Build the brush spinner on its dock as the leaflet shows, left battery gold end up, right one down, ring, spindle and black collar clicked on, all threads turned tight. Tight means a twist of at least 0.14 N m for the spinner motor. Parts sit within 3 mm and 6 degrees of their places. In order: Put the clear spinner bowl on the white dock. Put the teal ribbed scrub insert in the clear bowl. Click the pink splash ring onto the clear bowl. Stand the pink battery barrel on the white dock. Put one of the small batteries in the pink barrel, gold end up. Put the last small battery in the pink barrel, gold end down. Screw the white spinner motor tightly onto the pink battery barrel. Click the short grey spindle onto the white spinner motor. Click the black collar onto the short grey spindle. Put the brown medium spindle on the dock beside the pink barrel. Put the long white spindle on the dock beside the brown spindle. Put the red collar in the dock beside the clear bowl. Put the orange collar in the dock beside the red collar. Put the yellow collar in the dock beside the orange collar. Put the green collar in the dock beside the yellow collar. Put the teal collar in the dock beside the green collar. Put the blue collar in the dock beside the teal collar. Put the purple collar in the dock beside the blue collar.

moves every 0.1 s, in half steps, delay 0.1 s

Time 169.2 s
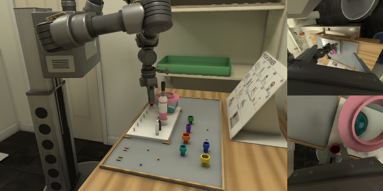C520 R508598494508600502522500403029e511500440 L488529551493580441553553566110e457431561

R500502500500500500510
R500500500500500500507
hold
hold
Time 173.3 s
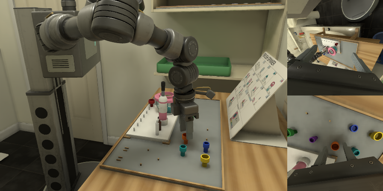C520 R535600419508600502522500403048e484503388 L488529551493580441553553566110e457431561

R500514500
hold
hold
R500498500500500500473
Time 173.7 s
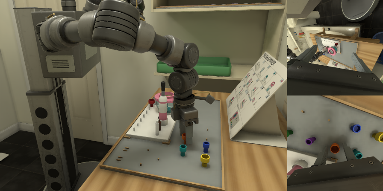C520 R535603419509600502522500402048e484506388 L488529551493580441553553566110e457431561

hold
R500500500
hold
hold
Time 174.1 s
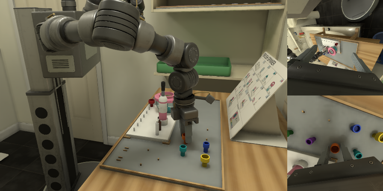C520 R535603419509600502522500402027e484506388 L488529551493580441553553566110e458431561

hold
hold
R500500500500500500493
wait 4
R500488500
R500474500
R500448500
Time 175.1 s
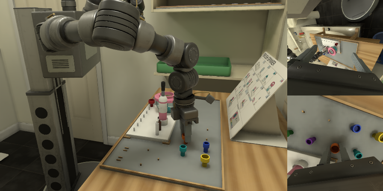C520 R535602419509600502522500402027e483504387 L488529551493580441553553566110e458431561

R496426502500498500500
R489406510500496500500
R474404520
R450418534498496501500
